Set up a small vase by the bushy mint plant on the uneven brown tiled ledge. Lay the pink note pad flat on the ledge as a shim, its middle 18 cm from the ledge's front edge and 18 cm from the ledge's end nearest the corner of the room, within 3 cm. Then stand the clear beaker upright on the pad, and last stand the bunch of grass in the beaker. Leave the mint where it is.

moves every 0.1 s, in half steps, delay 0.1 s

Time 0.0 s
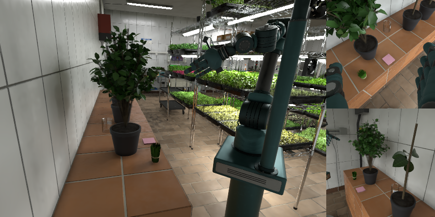C515 R533514478422552534540500592126t500424645i535574647m512574647r488574647l465574647

hold
Ri500503499l500503499
Ri500511495l500511495
Ri500517491l500517491
Ri500521487l500521487
Ri500517489l500517489
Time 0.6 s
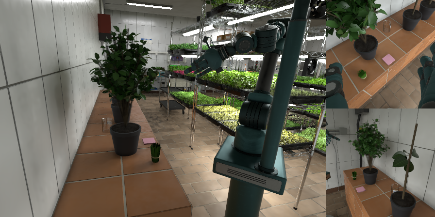C515 R533514478422552534540500592126t500424645i535592637m512574647r488574647l465592637

Ri500512492l500512492
Ri500507494l500507494
Ri500504496l500504496
hold
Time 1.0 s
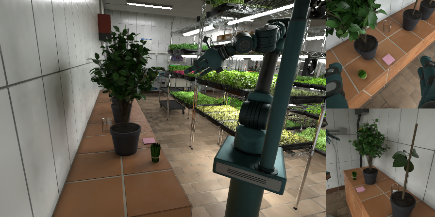C515 R533514478422552534540500592126t500424644i535601631m512574647r488574647l465601631

R496506505499498497500t500504500m500496500r500496500
R488518510500496496500t500507500m500493500r500493500
R484526515498496495500t500510500m500490500r500490500
R482530514498494493500t500511500m500490500r500490500
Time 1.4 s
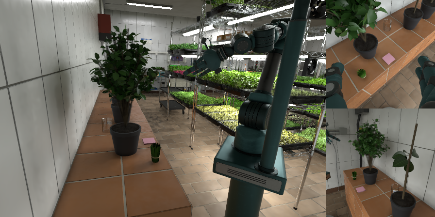C515 R531517480422554533539500592118t500430645i535602629m512566647r488566647l465602629

R483528517497494492500t500510499m500490499r500490499
R483528517497492492500t500508499m500489499r500489499
R483528517496492494500t500506500m500491500r500491500
R483530517498492495500t500506499m500496500r500496500
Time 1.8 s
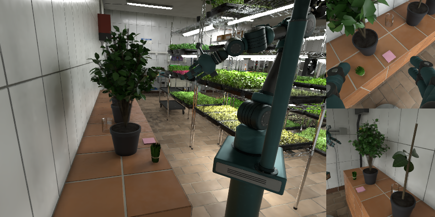C515 R528523483424558528535500594096t500439645i535602629m512554646r488554646l465602629

R480534518498492493500t500507499m500497500r500497500
R477540521497492490500t500500501i500500501m500496500r500496500l500500501
R474540522497492490500t500512501i500498502m500486500r500486500l500498502
R474542522497492490500t500500499i500500501m500500501r500500501l500500501
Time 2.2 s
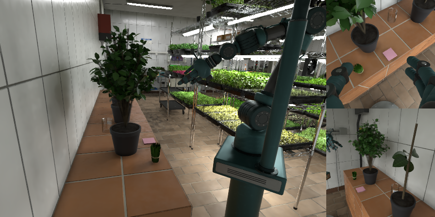C515 R523530487426563524530499595087t500443645i535603629m512548647r488548647l465603629

R473548526495490490500t500504499m500503500r500503500
R466562532496488488500t500500499
R460574538498484484500
R455584540498482482500
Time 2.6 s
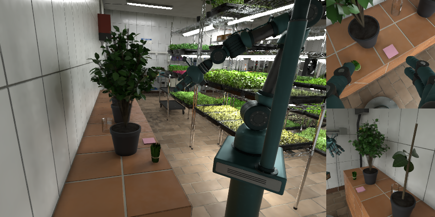C515 R517542493430570516522499598086t500446645i535603629m512551647r488551647l465603629

R451590543498482482500
R449596543498482482500
R449598543498480482500
R449598543498480482500
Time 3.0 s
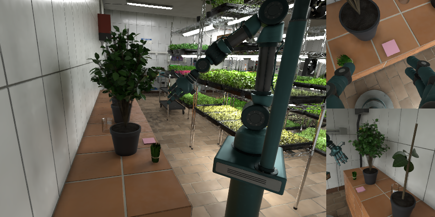C515 R507561501438578507509498600086t500447644i535603629m512551647r488551647l465603629

R449598543501480481500
R448596540501480481500
R444596539503478482500
R443594538503478482500
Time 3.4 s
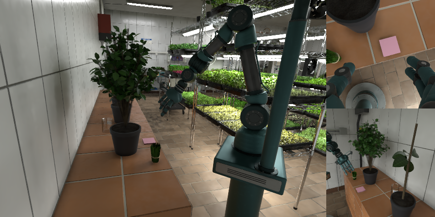C515 R496583510449586498492498600086t500447644i535603629m512551647r488551647l465603629

R441596535505480481500
R444596534505482481500
R447596527504482484500
R453590523504486489500
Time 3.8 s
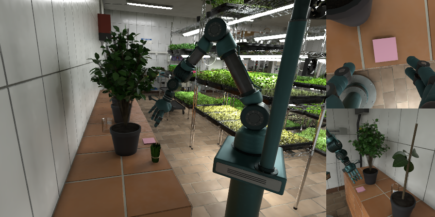C515 R486599515460591495480497598086t500447644i535603629m512551647r488551647l465603629

R463582514504490491500
R476562508
R486544503501498498500
R494520500
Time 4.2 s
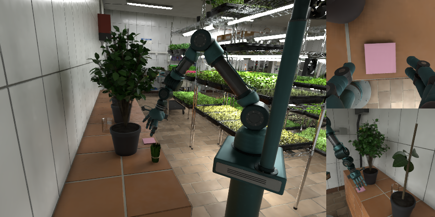C515 R481613517464593494475497597086t500447644i535603629m512551647r488551647l465603629

hold
R500500500
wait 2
R497510501
R493524502
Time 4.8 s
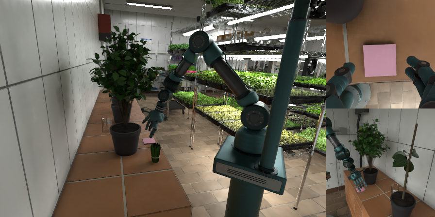C515 R480614517464593494475496597086t500447644i535603629m512551647r488551647l465603629

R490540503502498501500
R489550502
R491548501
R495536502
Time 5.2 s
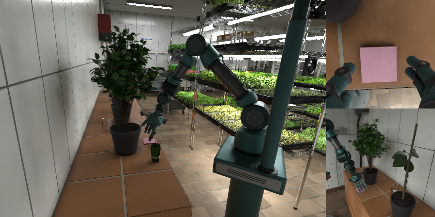C515 R478622518464593495474495597086t500447644i535603629m512551647r488551647l465603629

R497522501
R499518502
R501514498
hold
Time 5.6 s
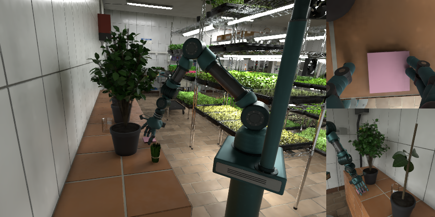C515 R478625518463593496475494597086t500447644i535603629m512551647r488551646l465603629

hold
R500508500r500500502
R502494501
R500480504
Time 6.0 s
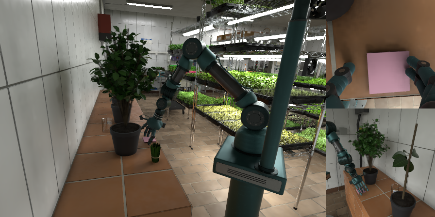C515 R478625518463593497475493597086t500447644i535603629m512551647r488551646l465603629

R499470513
R498470521496498500500
R499490525
R500514523500498500500r500500499
